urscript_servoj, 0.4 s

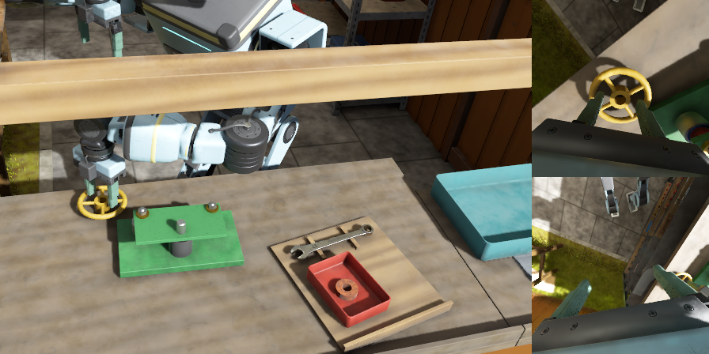R joints 125 28 -59 120 -65 115 -80, 347 -112 1124, 0 0 -100, 0 100 0, 110. L joints 110 26 -81 87 -97 94 -114, 557 121 913, 1 -1 -100, -11 99 -1, 56. Torso joints 401. Base. Camera 1189 995 1848, -64 -44 -63, -62 78 10
servoj([2.1752, 0.4854, -1.0283, 2.0905, -1.1329, 2.0152, -1.4027]) # right
rq_move(0) # right
servoj([1.9170, 0.4568, -1.4183, 1.5107, -1.6947, 1.6485, -1.9929]) # left
rq_move(125) # left
set_torso([0.401])
set_base([0.000, 0.000, 0.0000])

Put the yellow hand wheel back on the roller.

servoj([1.8892, 0.4594, -1.4327, 1.5074, -1.7181, 1.6187, -1.9975]) # left
rq_move(218) # left
set_base([0.000, 0.000, -0.0005])
